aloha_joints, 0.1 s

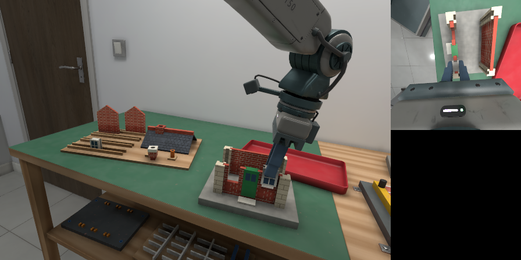R joints 9 56 4 61 4 70 41, 695 -52 99, -11 14 -98, 76 65 1, 14. Torso joints 530. Camera 361 -291 305, 50 80 -33, 85 -52 5
[0.156, 0.973, 0.063, 1.068, 0.078, 1.226, 0.720, 0.13, 0.530]

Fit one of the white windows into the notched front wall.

[0.155, 0.987, 0.062, 1.075, 0.079, 1.204, 0.718, 0.11, 0.530]
